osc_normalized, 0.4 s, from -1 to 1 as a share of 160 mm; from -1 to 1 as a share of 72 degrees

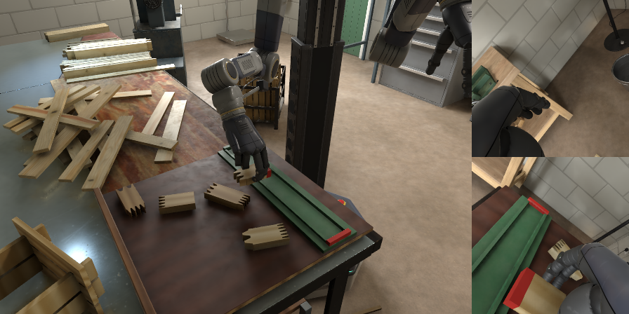R 410 -370 96, -1 1 -100, 95 32 0, 41, tips 15 17 125, 24 73 125, 6 73 125, -10 42 56, -22 42 51. L 510 13 324, 0 0 -100, -100 0 0, 96, tips 15 12 123, 21 -106 124, 4 -106 125, -13 -107 122, -28 -104 102. Base. Camera 1075 -525 599, -82 14 -56, 19 98 -3

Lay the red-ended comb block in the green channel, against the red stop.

[0.310, 0.282, -0.003, -0.008, 0.004, -0.444, 0.46, 0.000, 0.000, 0.000, 0.000, 0.000, 0.000, 0.000, 0.000, 0.000, 0.000, 0.000, 0.000, 0.000, 0.000, 0.000, -0.002, 0.001, 0.001, 0.000, 0.000, 0.000, -1.00, 0.000, 0.000, 0.000, 0.000, 0.000, 0.000, 0.000, 0.000, 0.000, 0.000, 0.000, 0.000, 0.000, 0.000, 0.000, 0.000, 0.000, 0.000]
